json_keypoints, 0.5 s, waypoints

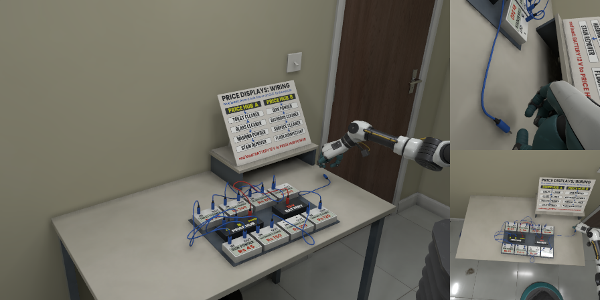R 474 -677 53, 16 -31 -94, 89 45 0, 9, tips 18 30 107, 17 65 108, 7 44 74, -10 40 66, -22 39 60. Base. Camera 465 1041 899, 24 -87 -42, -96 -27 2
{"arm": {"points": [455.0, -639.1, 165.4, 461.2, -683.3, 53.0, 487.3, -670.2, 53.1], "thumb": [17.6, 30.0, 106.6], "index": [17.5, 64.7, 108.1], "middle": [6.6, 43.8, 73.6], "ring": [-9.8, 40.3, 65.9], "little": [-21.6, 39.3, 59.6]}, "base": [0.0, 0.0, 0.000]}

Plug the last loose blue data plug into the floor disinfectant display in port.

{"arm": {"points": [440.1, -609.8, 108.4, 463.1, -685.1, 16.7, 489.1, -671.5, 16.7], "thumb": [17.4, 29.2, 106.3], "index": [17.6, 65.2, 107.3], "middle": [6.6, 43.9, 73.7], "ring": [-9.9, 40.5, 65.5], "little": [-21.4, 39.4, 59.6]}, "base": [-0.1, 0.0, 0.000]}
